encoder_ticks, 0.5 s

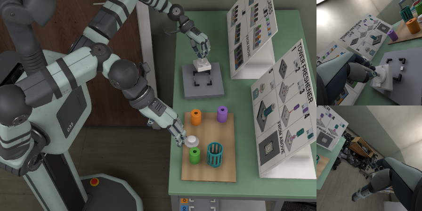R joints 162 7 58 90 69 -34 -6, 472 -58 1288, 0 0 -100, 99 -15 0, 81, tips 13 -10 103, 18 89 104, 3 90 105, -11 90 102. L joints 149 61 -58 82 -65 -21 -54, 378 553 959, 26 -22 -94, -93 21 -31, 2, tips 13 -31 104, 18 -45 105, 4 -46 105, -11 -41 102. Torso joints 764. Base. Camera 733 -627 2165, -28 57 -78, 93 36 -7
3895,2130,2703,3067,2834,1659,1981,81,13,-10,103,18,89,104,3,90,105,-11,90,102,3745,2737,1387,2984,1311,1804,1433,2,13,-31,104,18,-45,105,4,-46,105,-11,-41,102,764,0,0,2048

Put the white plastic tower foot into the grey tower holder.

3895,2130,2703,3067,2834,1659,1981,81,13,-10,103,18,89,104,3,90,105,-11,90,102,3754,2728,1376,2986,1305,1802,1441,0,13,-41,100,18,-39,103,4,-43,104,-11,-42,102,763,0,0,2048
